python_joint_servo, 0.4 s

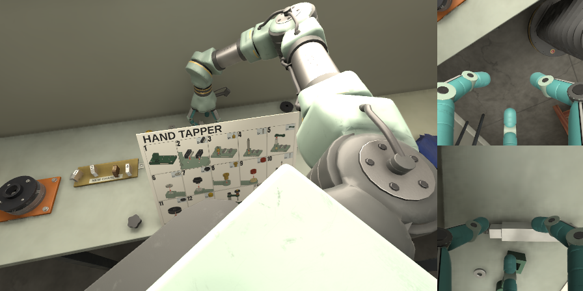R joints 91 48 -123 81 -103 67 60, 524 -380 51, 0 0 -100, -67 74 0, 62, tips 0 -39 147, 34 19 146, -34 19 146. L joints 123 61 -109 126 -106 108 -93, 376 286 319, 0 0 -100, -51 -86 0, 59, tips 0 37 146, 32 -18 147, -33 -19 147. Torso joints 484. Base. Head -42 54. Camera 81 -49 650, 43 -39 -81, -67 -74 0
right.servo_j([1.583, 0.846, -2.155, 1.416, -1.790, 1.177, 1.054])
right.gripper.move(0.062)
right.move_thumb(0.000, -0.039, 0.147)
right.move_index(0.034, 0.019, 0.146)
right.move_middle(-0.034, 0.019, 0.146)
left.servo_j([2.148, 1.059, -1.905, 2.199, -1.849, 1.879, -1.618])
left.gripper.move(0.059)
left.move_thumb(0.000, 0.037, 0.146)
left.move_index(0.032, -0.018, 0.147)
left.move_middle(-0.033, -0.019, 0.147)
torso.move(0.484)
base.move(0.000, 0.000, 0.000)
head.move(-0.732, 0.942)

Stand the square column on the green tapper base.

right.servo_j([1.499, 0.827, -2.136, 1.368, -1.789, 1.111, 1.077])
right.gripper.move(0.063)
right.move_thumb(0.000, -0.040, 0.147)
left.servo_j([2.147, 1.058, -1.905, 2.198, -1.849, 1.879, -1.618])
left.move_index(0.033, -0.018, 0.147)
left.move_middle(-0.032, -0.019, 0.147)
